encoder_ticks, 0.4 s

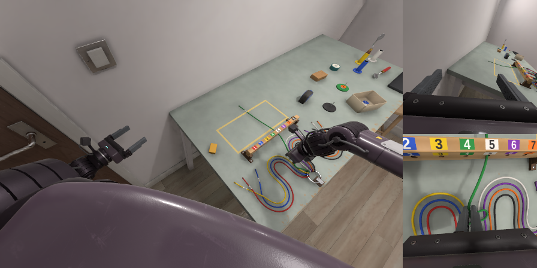R joints 77 51 -104 92 -51 -19 -109, 542 -245 848, 31 4 -95, 80 -56 23, 3. L joints -46 13 43 109 -46 30 -151, 354 395 946, 94 -33 -11, -31 -93 20, 110. Torso joints 785. Base. Camera 119 23 1483, 51 18 -84, 34 -94 0
2923,2623,868,3097,1471,1834,803,3,1524,2200,2540,3290,1519,2385,329,110,785,0,0,2048

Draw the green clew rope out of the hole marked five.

2887,2769,846,3246,1522,1795,774,0,1524,2199,2540,3292,1520,2383,331,110,785,0,0,2048
